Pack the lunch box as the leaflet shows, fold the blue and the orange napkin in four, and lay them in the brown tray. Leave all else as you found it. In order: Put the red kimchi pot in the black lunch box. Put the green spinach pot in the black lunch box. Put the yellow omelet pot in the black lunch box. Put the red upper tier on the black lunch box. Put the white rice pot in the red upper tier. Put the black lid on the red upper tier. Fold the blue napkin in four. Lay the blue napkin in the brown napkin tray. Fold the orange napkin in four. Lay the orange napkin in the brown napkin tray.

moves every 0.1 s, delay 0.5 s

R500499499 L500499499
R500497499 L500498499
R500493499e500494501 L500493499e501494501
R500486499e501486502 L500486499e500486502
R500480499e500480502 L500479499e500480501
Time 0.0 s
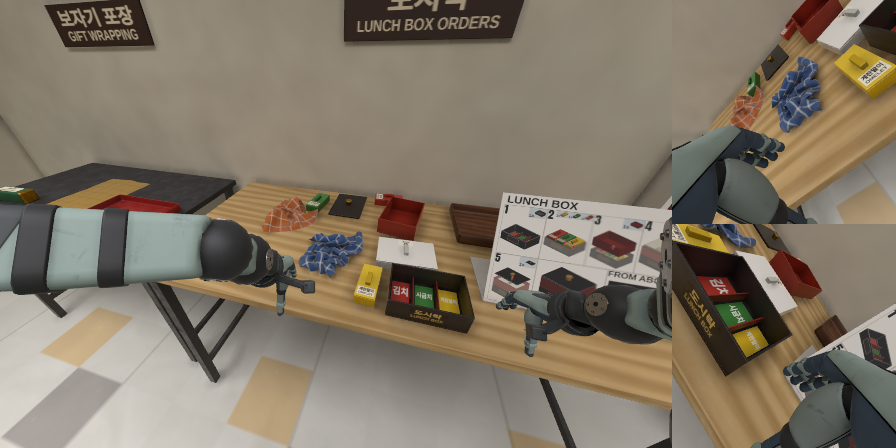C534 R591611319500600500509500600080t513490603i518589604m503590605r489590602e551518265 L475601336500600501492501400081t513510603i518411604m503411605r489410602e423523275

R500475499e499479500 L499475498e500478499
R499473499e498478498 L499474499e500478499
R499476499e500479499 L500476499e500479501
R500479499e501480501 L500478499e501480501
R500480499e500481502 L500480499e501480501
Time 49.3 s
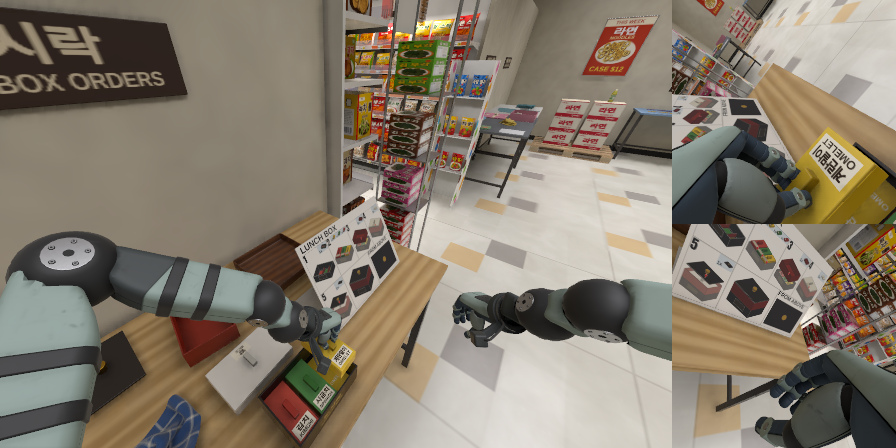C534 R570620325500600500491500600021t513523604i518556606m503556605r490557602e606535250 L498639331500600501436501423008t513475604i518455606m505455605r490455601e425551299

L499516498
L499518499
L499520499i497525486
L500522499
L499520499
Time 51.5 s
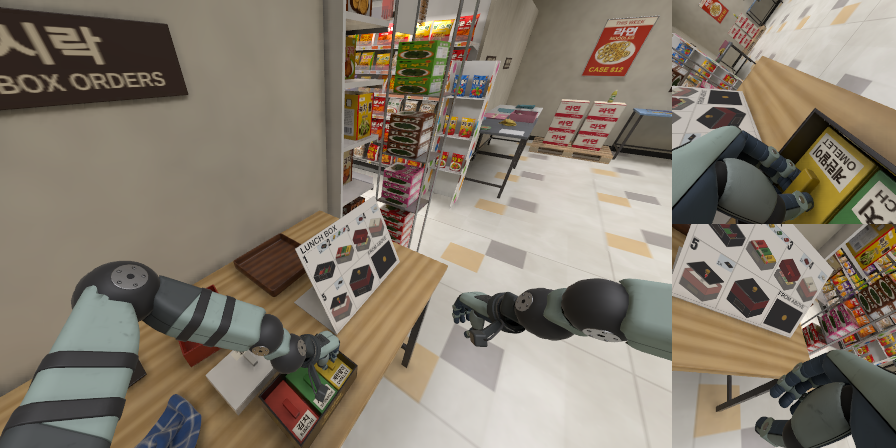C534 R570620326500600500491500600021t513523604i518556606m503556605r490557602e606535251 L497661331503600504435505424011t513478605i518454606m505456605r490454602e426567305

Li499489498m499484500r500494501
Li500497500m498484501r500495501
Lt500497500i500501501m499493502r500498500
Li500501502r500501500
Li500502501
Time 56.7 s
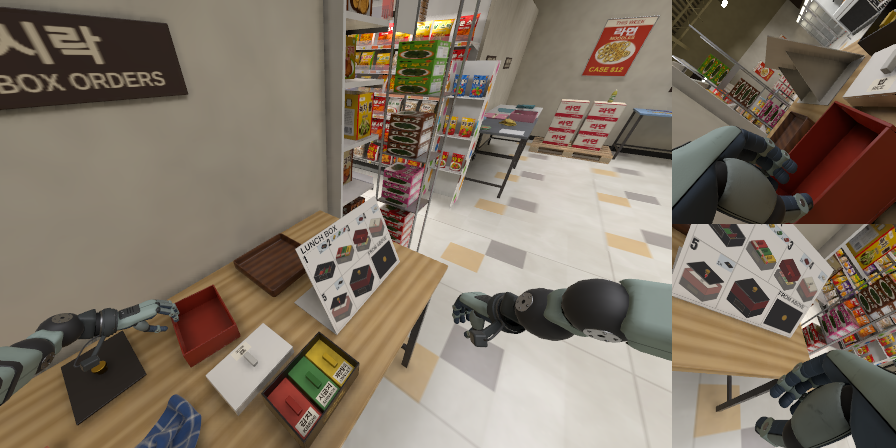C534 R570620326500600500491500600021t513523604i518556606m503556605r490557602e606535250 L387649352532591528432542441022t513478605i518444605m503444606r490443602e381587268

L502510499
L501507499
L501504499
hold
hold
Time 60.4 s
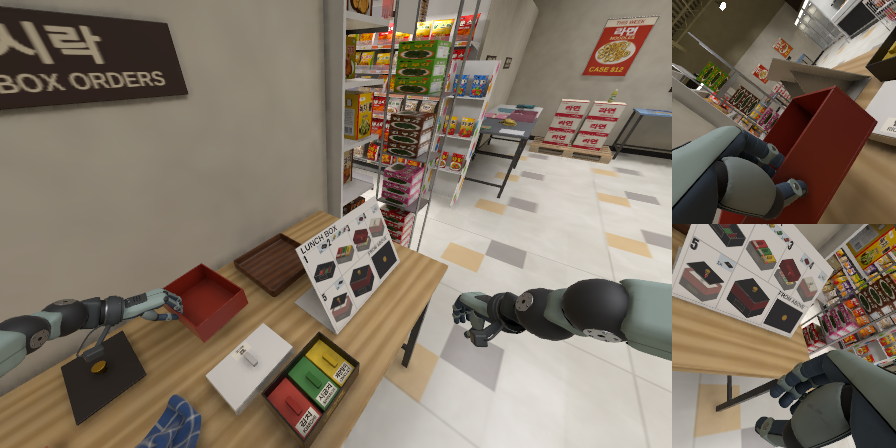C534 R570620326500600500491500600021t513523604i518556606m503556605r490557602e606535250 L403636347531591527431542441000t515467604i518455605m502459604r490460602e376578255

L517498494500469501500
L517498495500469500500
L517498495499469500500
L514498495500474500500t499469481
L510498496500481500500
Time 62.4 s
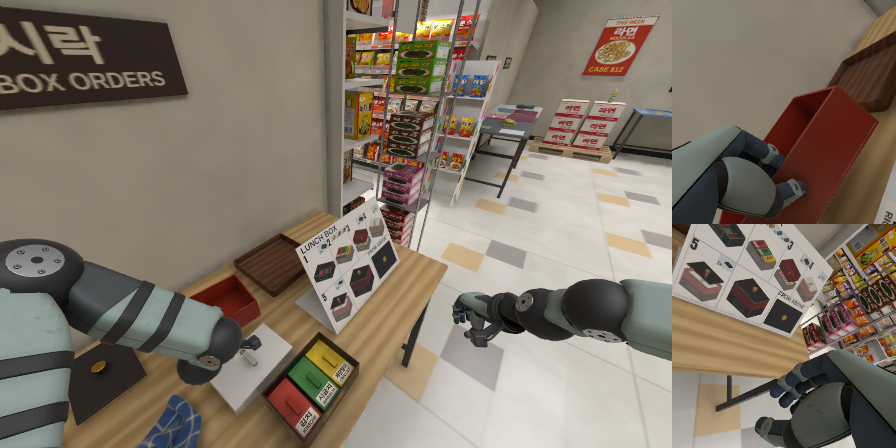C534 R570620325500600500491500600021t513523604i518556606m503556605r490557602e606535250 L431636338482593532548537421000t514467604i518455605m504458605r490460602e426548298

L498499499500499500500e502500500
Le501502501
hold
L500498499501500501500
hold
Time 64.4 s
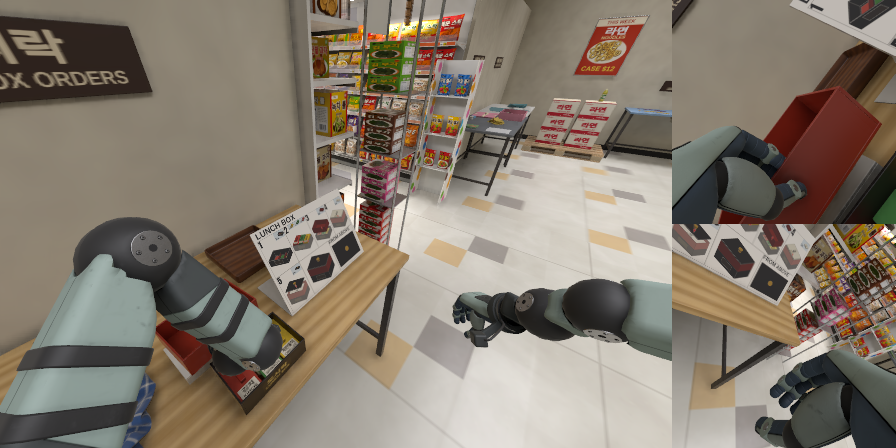C534 R570620325500600500491500600021t513523604i518556606m503556605r490557602e605535250 L433637337476593529562537432000t514467604i518455605m504458605r490460602e443547300

B496486500
hold
hold
hold
hold
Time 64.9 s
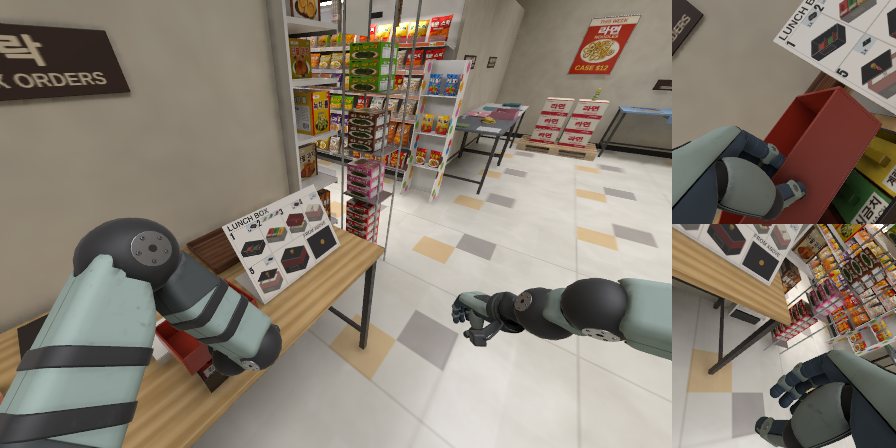C534 R569620326499600500491500600021t513523604i518556606m503556605r490557602e604535251 L432637338476593529562538432000t514467604i518455605m504458605r489460602e441547301

hold
hold
hold
hold
hold
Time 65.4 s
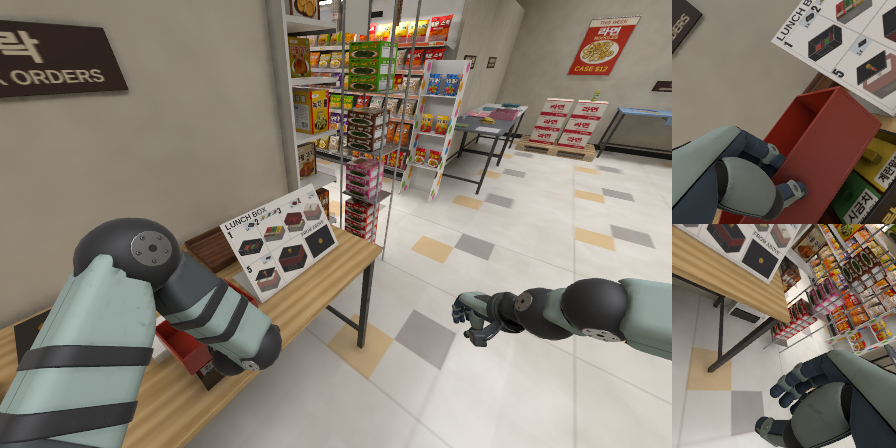C534 R571620325500600500491500600021t513523604i518556606m503556605r490557602e606535250 L433638337476593529563537432000t514467604i518455605m504458605r489460602e443547300

hold
L501501499501501501500
L502504499e508503503
L502506500501502501500e514503502
L503508500501503502500e515505504
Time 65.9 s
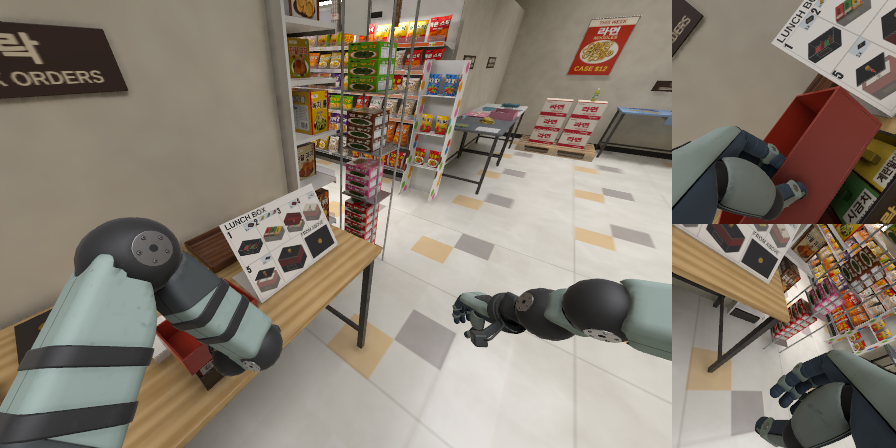C534 R570620325500600500491500600021t513523604i518556606m503556605r490557602e606535250 L433638337476593529563537431000t514467604i518455605m504458605r489460602e443547300

L503509500501504502500t495469483m500513492r501504498e515507504
L503509500501503502500e516507504
L502507500501502501500e514506502
L501504500501502501500e511504501
L501502499e507502501
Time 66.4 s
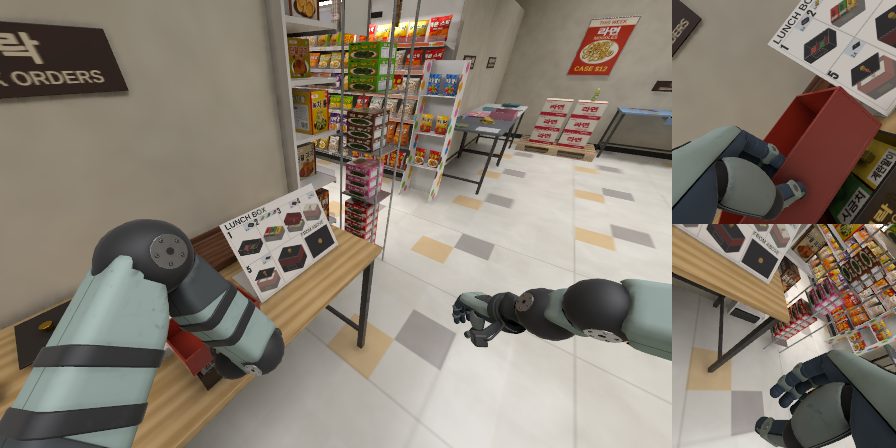C534 R570620325500600500491500600021t513523604i518556606m503556605r490557602e605535250 L434641338476592530560539430000t514467604i518455605m504458605r489460602e448549302

Le503501501
hold
hold
hold
hold
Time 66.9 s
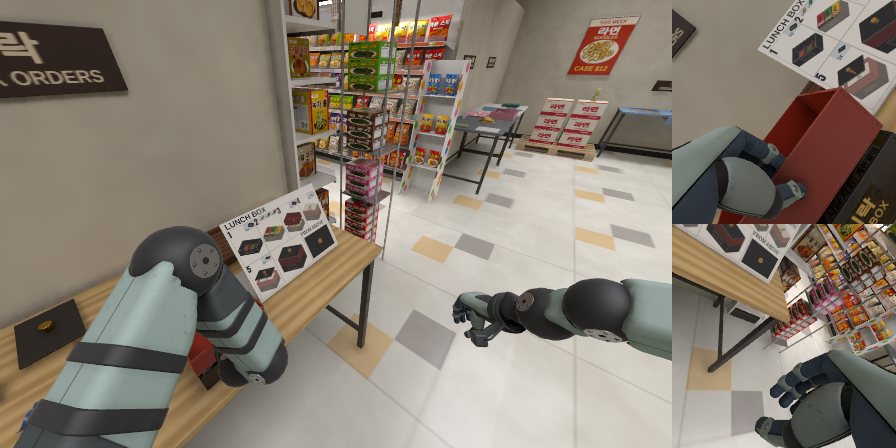C534 R570620325500600500491500600021t513523604i518556606m503556605r490557602e605535250 L435644338475592532556540428000t513467604i518455605m504458605r490460602e454551302

L498499499
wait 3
L499499499e502499500
L499501500e505499500
L499502501e509500499
L499503501501499500500t496469482i498519490m501513491e509501500
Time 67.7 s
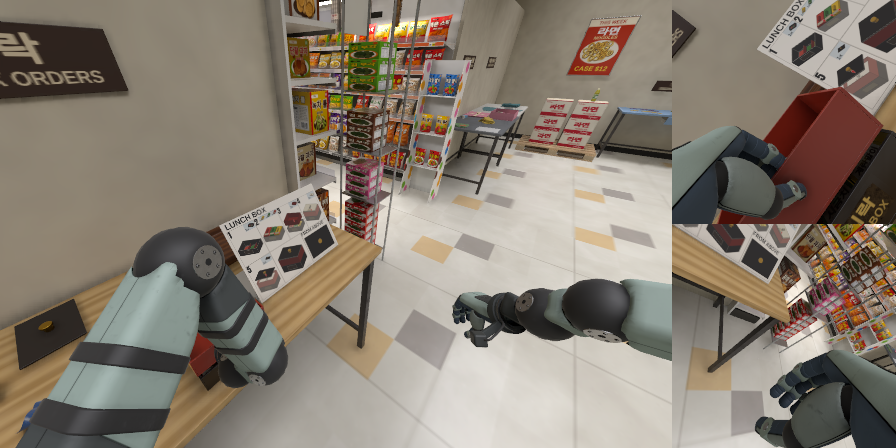C534 R570620325500600500491500600021t513523604i518556606m503556605r490557602e606535250 L435645339475592532556540428000t513467604i518455605m504458605r490460602e454552303

L500503501e509502500
L500505501e509503501
L499506500500500500500e508505501
L500506500e510505501
L501507500e508506501
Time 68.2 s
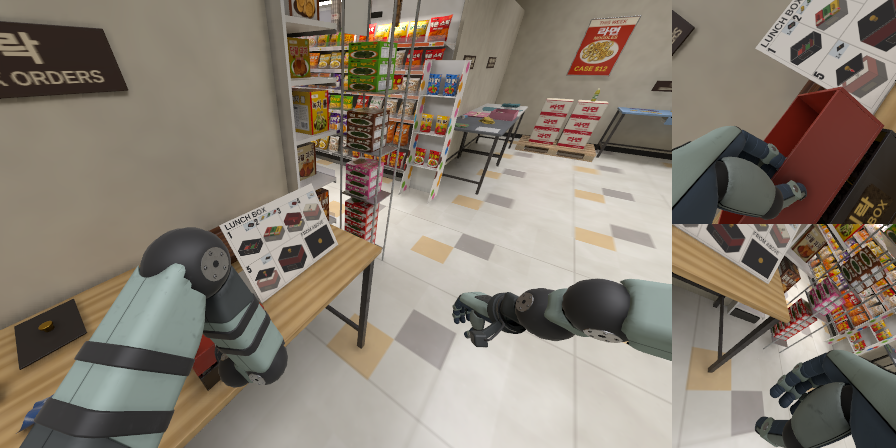C534 R570620325500600500491500600021t513523604i518556606m503556605r490557602e605535250 L435646339476592532557540428000t513467604i518455605m504458605r490460602e457552302

L500506500e503506502
Le501505502
L499506500
hold
hold
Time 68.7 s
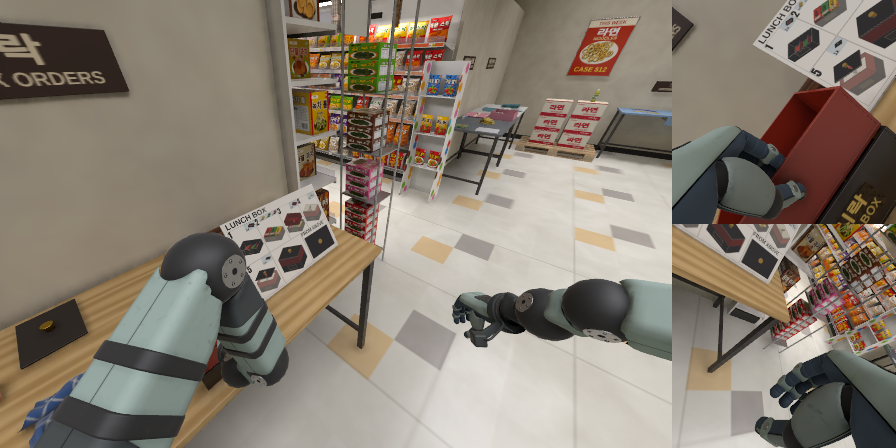C534 R570620326500600500491500600021t513523604i518556606m503556605r490557602e605535251 L435648340475591532557541428000t512467604i518455605m503458604r490460602e461554303

L500505500500500499500t497484493i499510496m501507496r501502499
L500503500t500501500i500501500m500501500r500501500
L500501499i500499500m500499500r500499500
L501500498
L503499497t499500500i500499500r500499500
L504499496t500501500m500499500r500499500
L504499495t500505499i500496499m500495499r500495500
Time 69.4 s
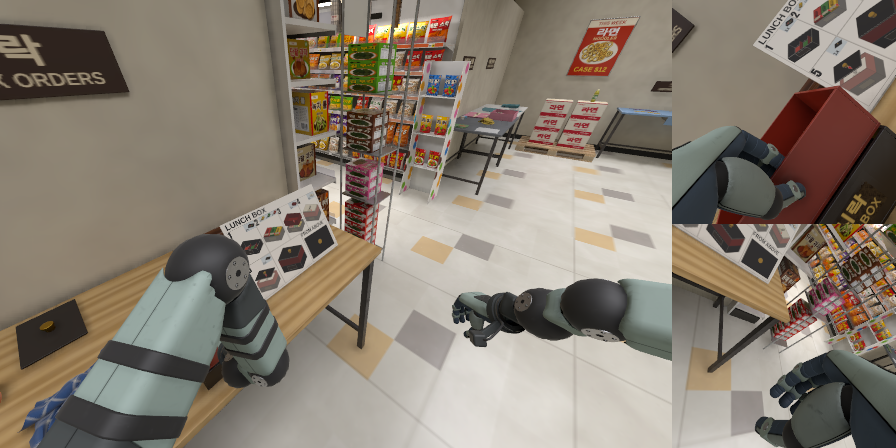C534 R570620326500600500491500600021t513523604i518556606m503556605r490557602e605535251 L435648340475591532557541428000t513467604i517455605m503457605r490459602e461554303

L503499495t500505500i500495499m500492499r500493500
Lt500503500i500495499m500492499r500493500
Lt500501501i500497500m500496501r500494500
Lm500499501
L499500499i500501501m500501501
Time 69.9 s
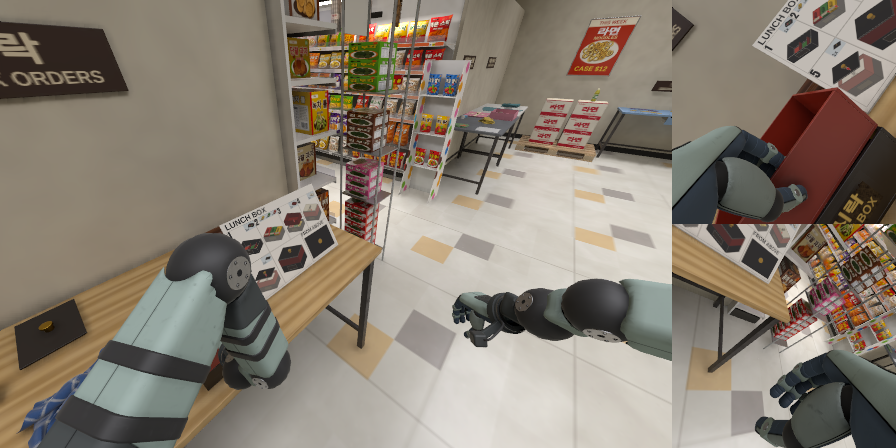C534 R570620325500600500491500600021t513523604i518556606m503556605r490557602e606535250 L436648339476592532557540428004t512470604i518452606m503455605r489457602e463554302

Li500502500
Li500502500
hold
L499501499
hold
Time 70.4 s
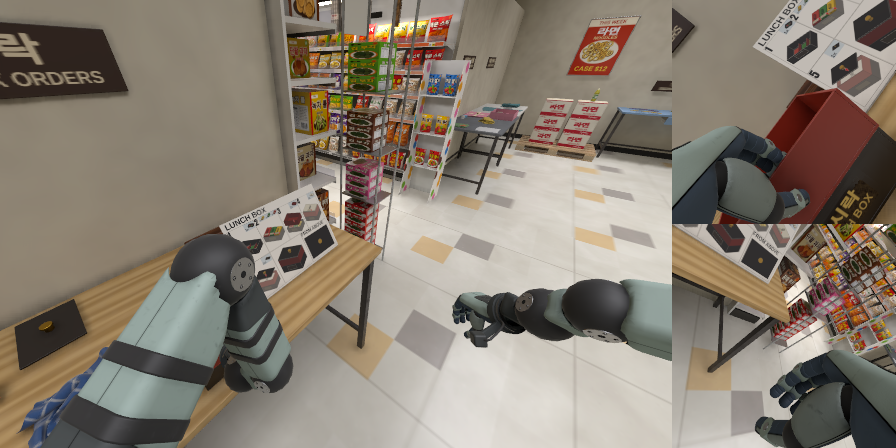C534 R570620325500600500491500600021t513523604i518556606m503556605r490557602e605535250 L437648338476592532557540428014t512473605i518447605m503448605r489448602e463554302

hold
hold
Rt500497500i500504500m500503500r500503500 Lt500503500i500497500m500496500r500496500
Rt500495500i500505500m500504500r500504500 Lt500507500i500494500m500493500r500493500
Rt500496500m500504500 Lt500506500i500494500
Rr500502500
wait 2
R496500500500496500500 L499493499
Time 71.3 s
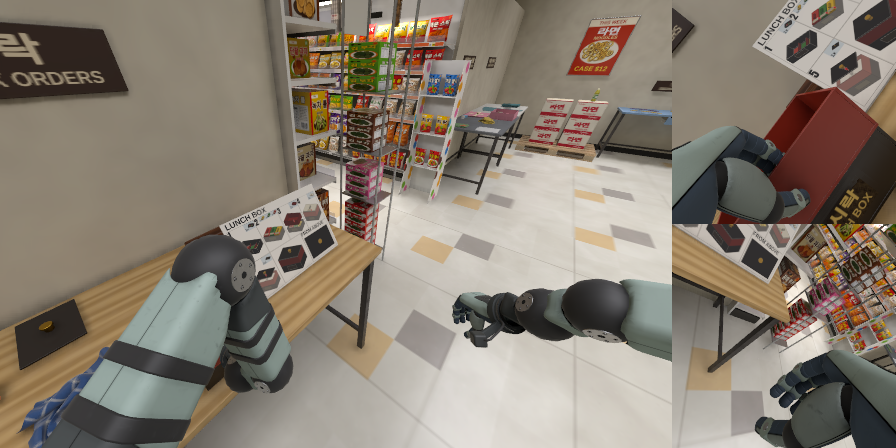C534 R570620325500600500491500600024t513521604i518557606m503558605r490558602e605535250 L437648338476592532557540428016t512475605i518446605m503446605r489446602e463554302

R489501502500489500500 L499483499
R481503505500481500500 L500473499498503499500
R474506508500474500500 L501466498496508499500
R470506509500469500500 L502467498493515498500
R468506509501467500500 L503474497489522497500
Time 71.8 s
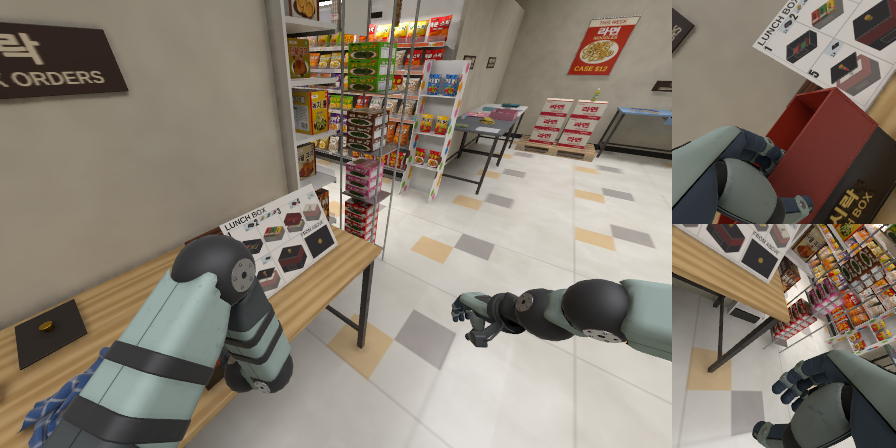C534 R570620326500600500488500599029t513518604i518560606m503561605r490561602e606535250 L437647338476592532557540428026t512480605i518441605m503441605r489441602e463553301

R468506510501467500500 L504479497488526497500e426464462
R470506509500469500500 L506482497488527497500
R471506509500470500500 L507483498487528497500
R470507509500468500500 L508482498486530496500
R469507510500466500500 L508482498487530496500
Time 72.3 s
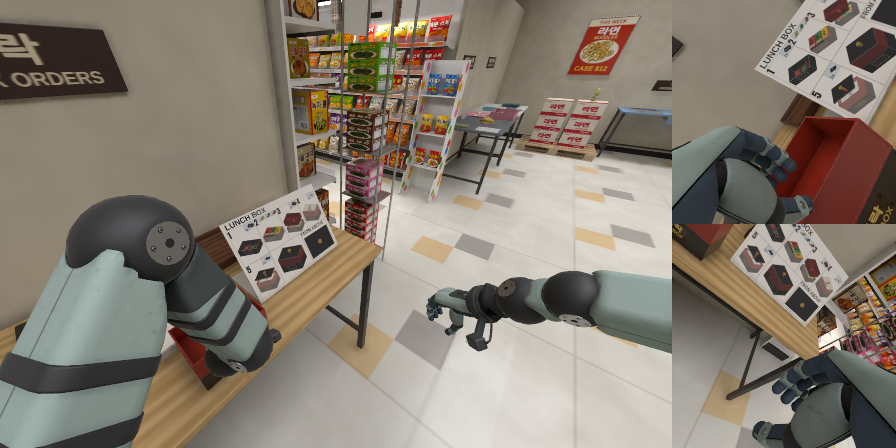C534 R556623330500600500443500582030t513518604i518560606m503561605r490561602e603539259 L438632338484595526541531414026t512480605i518441605m503441605r489441602e445532290

R469507510500466500500 L506486498490525497500
R469507510501466500500 L504490498492518498500
R470508510500467501500 L503494498495510499500
R472507509500469501500
R477505506500475500500 L500499499
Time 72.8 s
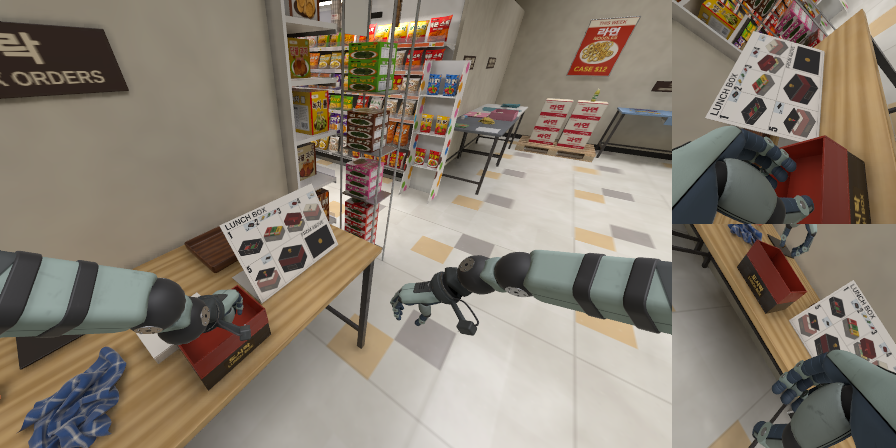C534 R541627337500600500406501535030t513518604i518560606m503561605r490561602e593543276 L443623336498600507492507401026t512480605i518441605m503441605r489441602e410527269

R484503503500482500500
R492501501501491500500
hold
R501499499500500500500
hold
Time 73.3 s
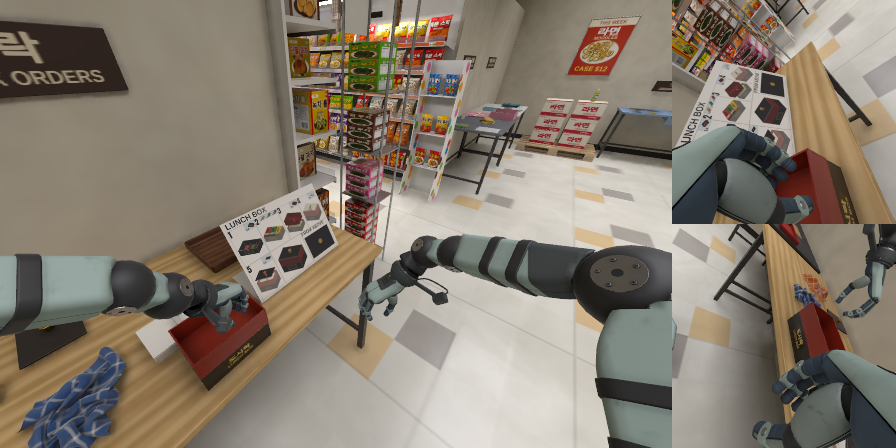C534 R525631342500600500403500477030t513518604i518560606m503561605r490561602e574551290 L445620335501600500475500403026t512480605i518441605m503441605r489441602e406528265

R501500499
hold
hold
L502499498
L502498498
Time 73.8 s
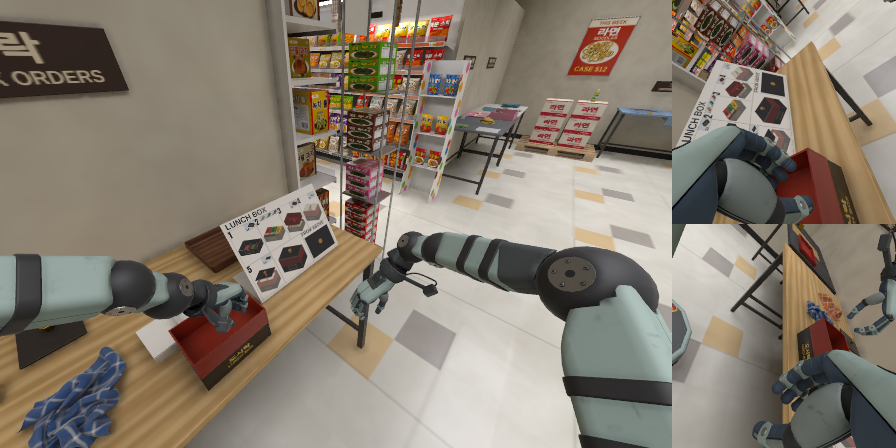C534 R523631343500600500405500469030t513518604i518560606m503561605r490561602e570553293 L444620335501600500475500403026t512480605i518441605m503441605r489441602e406528266

hold
hold
hold
B502502504
B506509513
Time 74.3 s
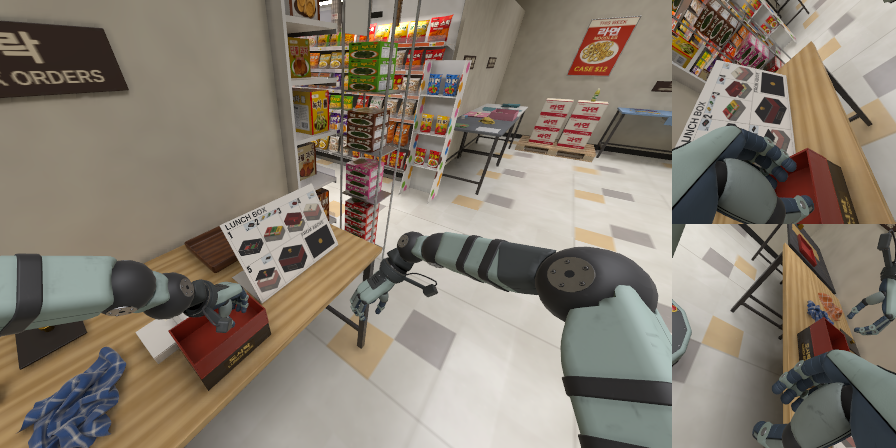C534 R523631343500600500405500469030t513518604i518560606m503561605r490561602e571553292 L445620335501600500475500403026t512480605i518441605m503441605r489441602e406528266

L500500500 B513518527
B519527540
B524534551
B527541561
B530546568
B532549573
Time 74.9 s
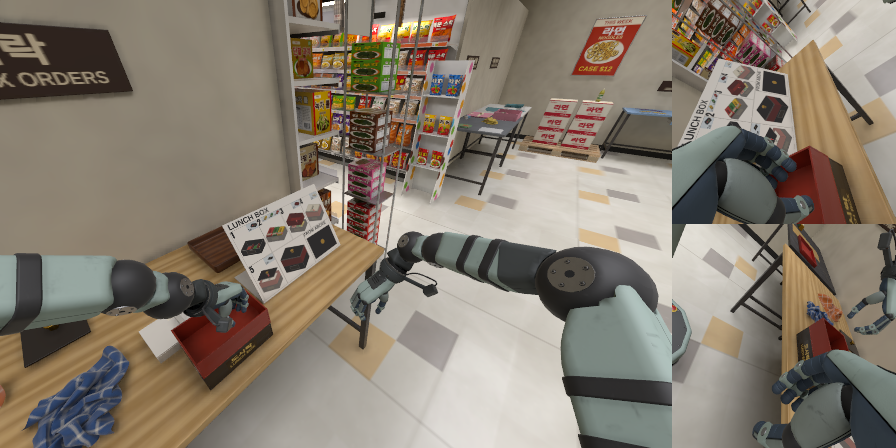C534 R523631344500600500405500469030t513518604i518560606m503561605r490561602e566553296 L444619336500600500475500403026t512480605i518441605m503441605r489441602e403528267

B533550574
B532550574
B531548571
B529544566
B526538557
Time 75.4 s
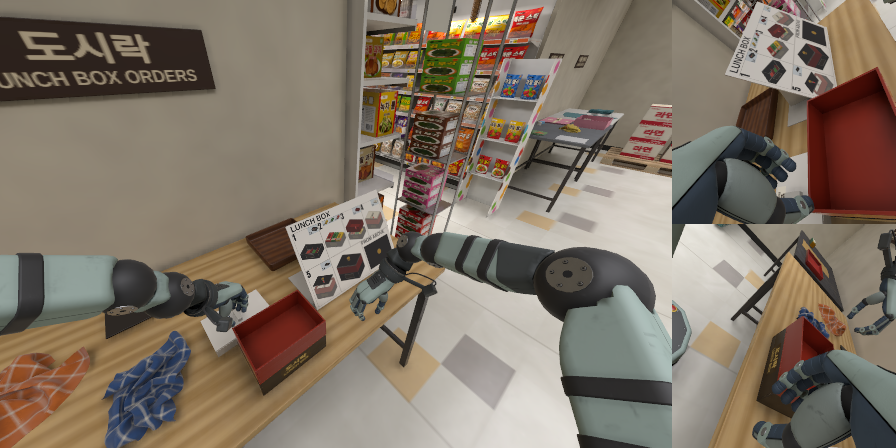C534 R523631343500600500405500469030t513518604i518560606m503561605r490561602e565553296 L445620335501600500475500403026t512480605i518441605m503441605r489441602e402528265

B521532547
B516523535
B510514523
B505506510
hold
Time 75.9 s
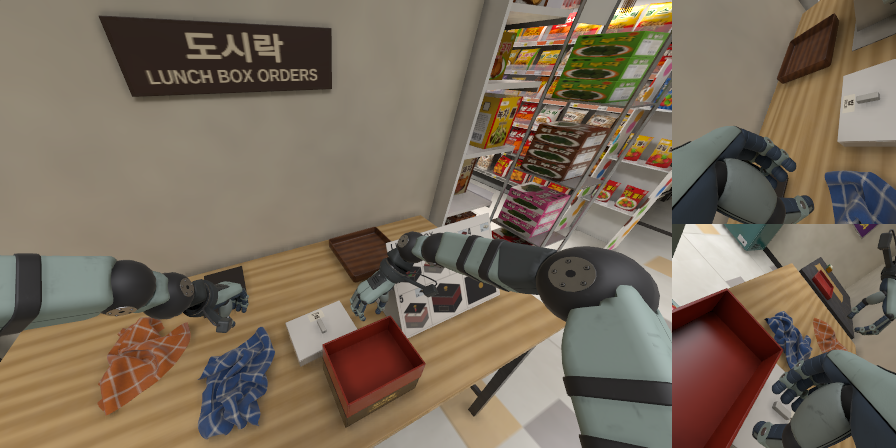C534 R524631342500600499405500469030t513518604i518560606m503561605r490561602e568552294 L445620335501600500475500403026t512480605i518441605m503441605r489441602e404527264

hold
hold
hold
L498500500500500500500
hold
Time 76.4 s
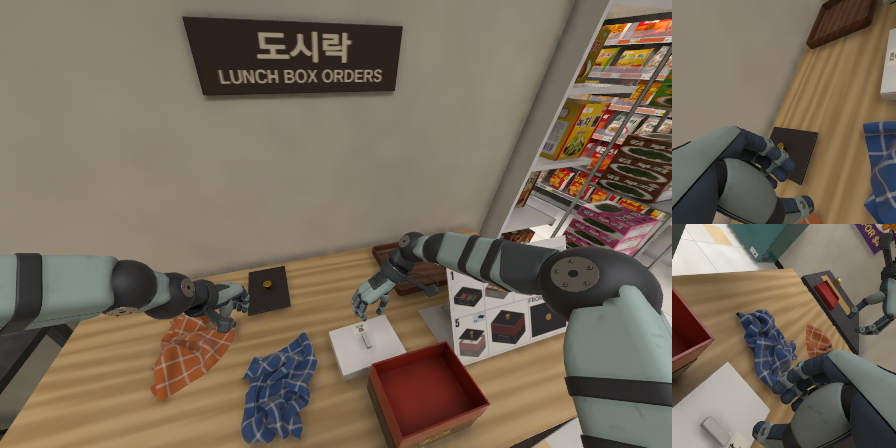C534 R524631342500600500405500469030t513518604i518560606m503561605r490561602e572552292 L446620335501600500475500403026t512480605i518441605m503441605r489441602e408527265

hold
hold
R501508499
R500518500
R500529500
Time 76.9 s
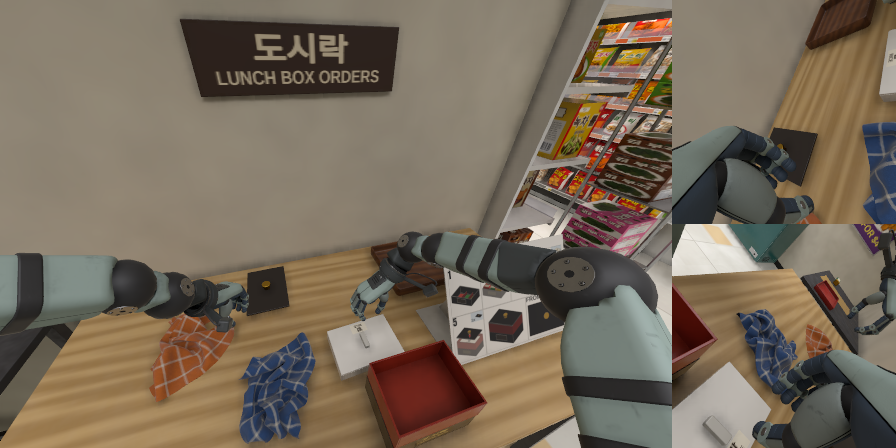C534 R523631343500600500405500469030t513518604i518560606m503561605r490561602e571553292 L445620335501600500475500403026t512480605i518441605m503441605r489441602e407528266

R501535500
R501538500
R501537500
R501534500
R501529500501501500500
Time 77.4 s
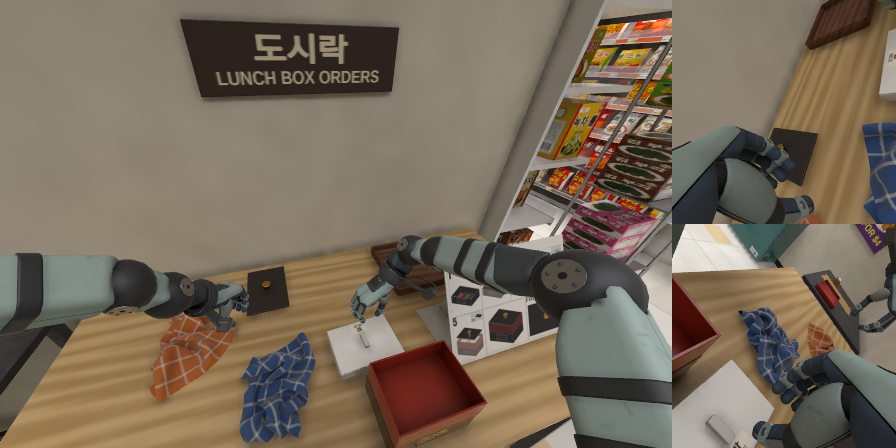C534 R523637343500600500405500469030t513518604i518560606m503561605r490561602e570557295 L445620335501600500475500403026t512480605i518441605m503441605r489441602e407528266

R500522499
R500516499
R501511498
R501507499
R501504499
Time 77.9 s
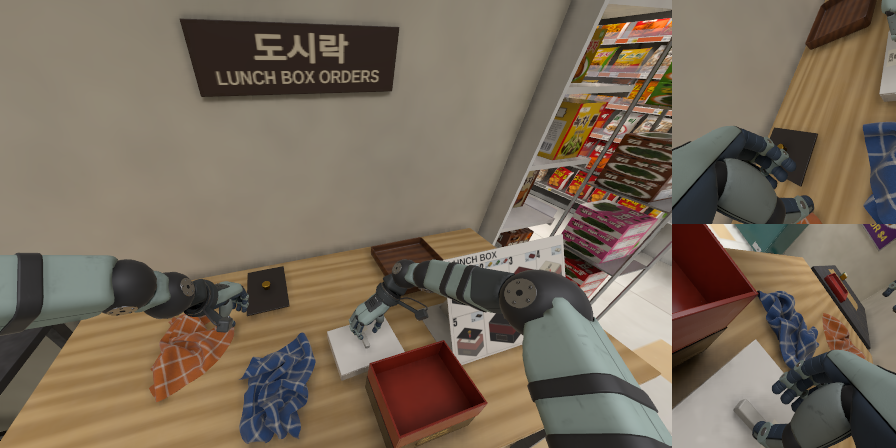C534 R524656344500600500405500469030t513518604i518560606m503561605r490561602e567570298 L445620335500600500475500403026t512480605i518441605m503441605r489441602e407527266

hold
hold
hold
R501501499500500500500t500504500i500496500m500496500r500497500
Rt500505500i500494500m500495500r500495500
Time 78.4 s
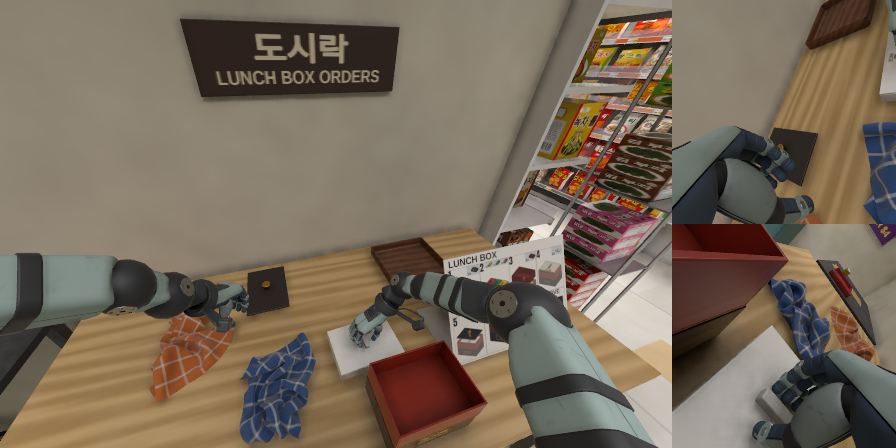C534 R523663344500600500405500470029t513518604i518560606m503561605r490561602e566574299 L445620335501600500475500403026t512480605i518441605m503441605r489441602e407527266

Rt500505500m500495500r500495500
Rt500504500i499493500m500495500r500495500
Rt500504500i499493500m500495500r500495500
Ri500493499m500495500r500495500
Rt500504500i500491499m500494500r500495500
Rt500504500i500495499m500499499r500495500
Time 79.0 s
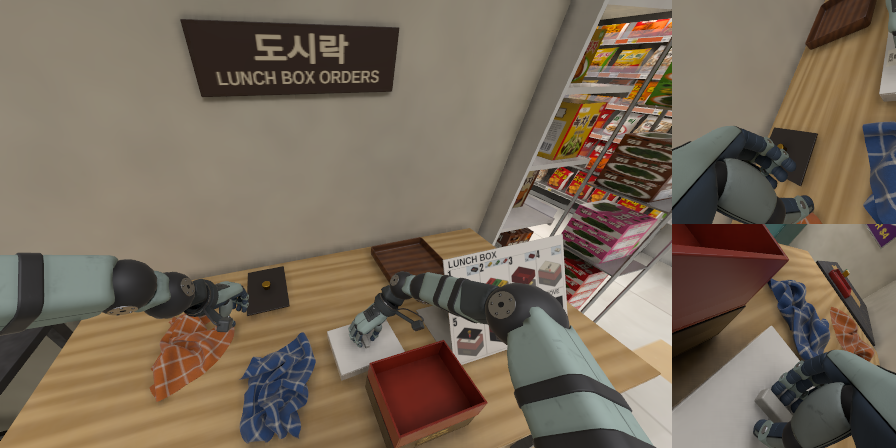C534 R523663344500600500405500470023t513522604i518558606m503557605r490558602e566575299 L445620335501600500475500403026t512480605i518441605m503441605r489441602e407528266

Rt500501499i500498499m500499499r500494500
Rt501514495i499492497m500496498r500498499
Rt503527488i499484493m500491497r501495498
Rt505535481i499480490m501489495r501494497
R502498498m501490495
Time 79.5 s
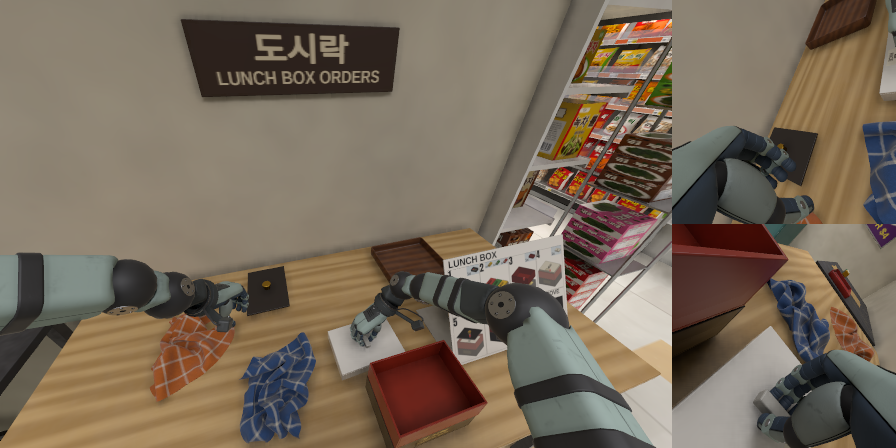C534 R523663344500600500405500470011t513526605i518550606m503550606r490551602e566575299 L445620335501600500475500403026t512480605i518441605m503441605r489441602e407528266

R502493498i499480491m501490495
R501481499
R500466499t503533482i500478490m500490495r500496499
R500452499i500476488
R500446498t500531483
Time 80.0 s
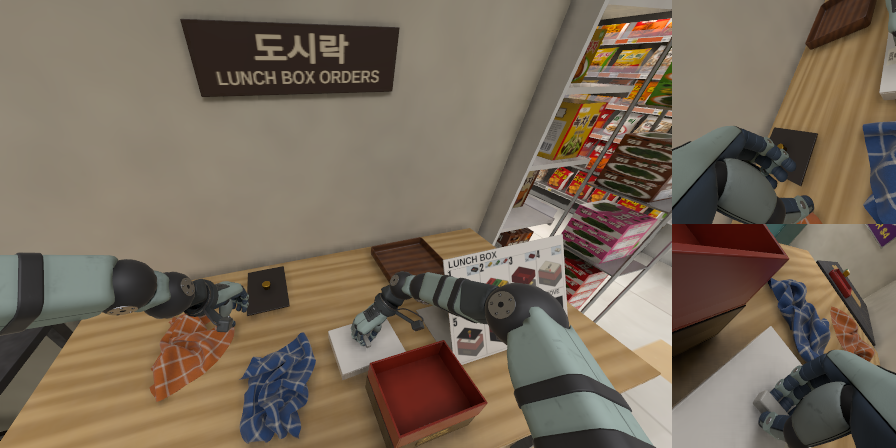C534 R523664344500600500405500469008t513528604i517548605m504549605r490549602e566574299 L445620335501600500475500403026t512480605i518441605m503441605r489441602e407528266

R501446498500501500500
R501449497500503500500
R502459495500508500500
R503472490500516500500e519480486
R504484486500523500500e525483483
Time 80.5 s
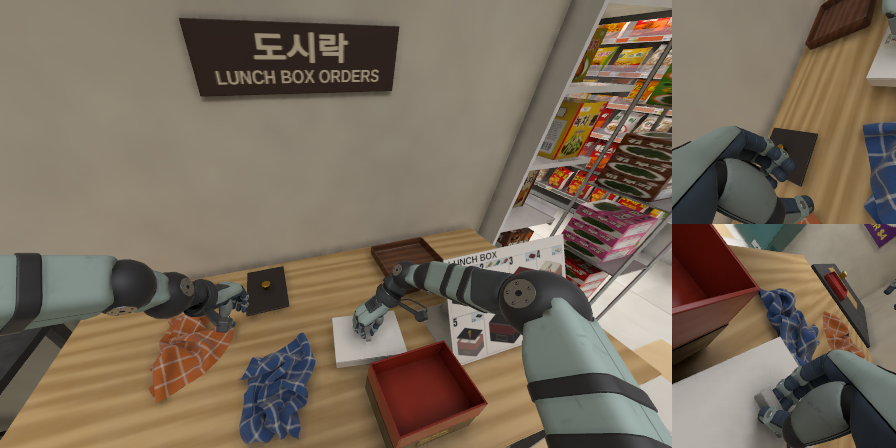C534 R523648344500600500405500470007t516530603i517551606m503548605r489546602e569561296 L445620335501600500475500403026t512480605i518441605m503441605r489441602e406527265

R505492484500528500500t499531483r501497499e525484482
R505497482500531501500e523486481
R505498482500531501500e521488481
R505498482500531500500e517489483
R504497482500531500500
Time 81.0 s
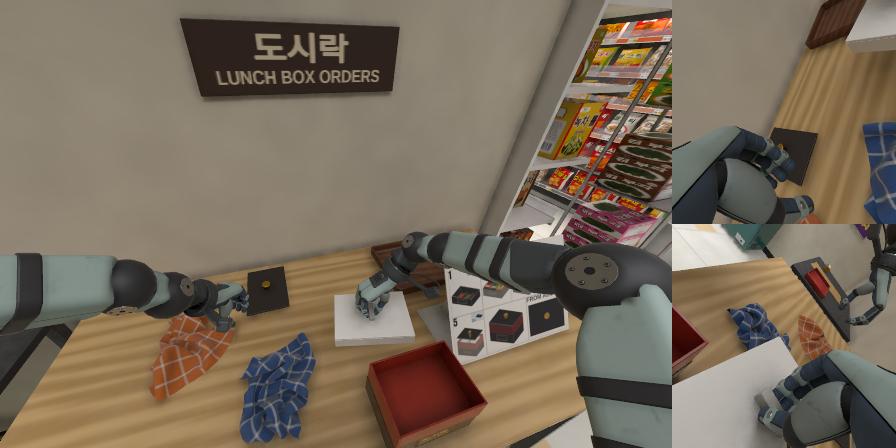C534 R524628341500600500401500487007t516530603i517551606m503548605r489546602e577547287 L445620335501600500475500403026t512480605i518441605m503441605r489441602e407527265

R504498482500532500500t498531483r500496498
R504498483500532500500
R504498483500531500500
R504498482500531500500
R504499482500532500500
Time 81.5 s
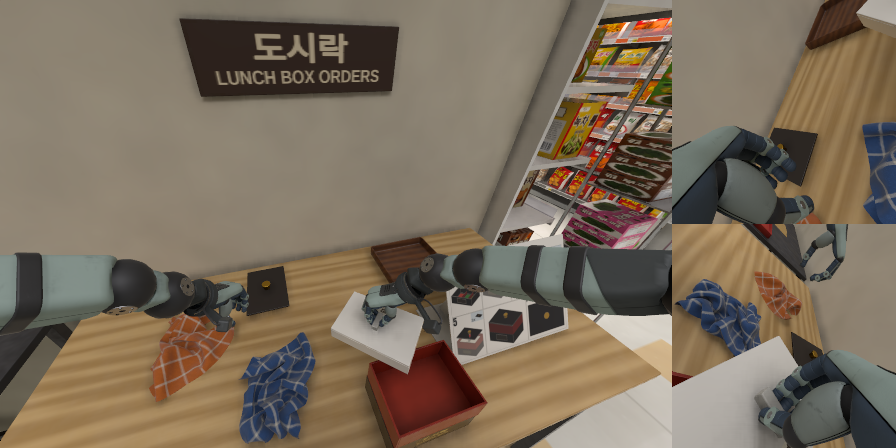C534 R526627332500600500410500543007t515530603i517550606m503548605r490546602e588539277 L445620335500600500475500403026t512480605i518441605m503441605r489441602e406528266

R504499482499532500500
R504498482499532500500
R504498482500532500500
R504499482500532500500
R504499482500532500500t498531484
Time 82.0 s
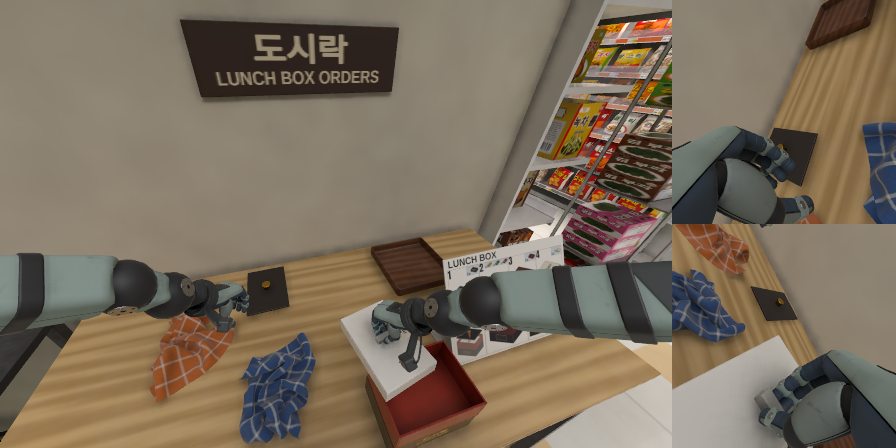C534 R528627323500600500450500586007t514530603i517550606m503549605r489546602e583531272 L445620335500600500475500403026t512480605i518441605m503441605r489441602e406528266

R504499482499532500500
R504499482499532500500
R505499482500532500500e464500495
R506498482500532500500e471503495
R506498482500532500500e476503495
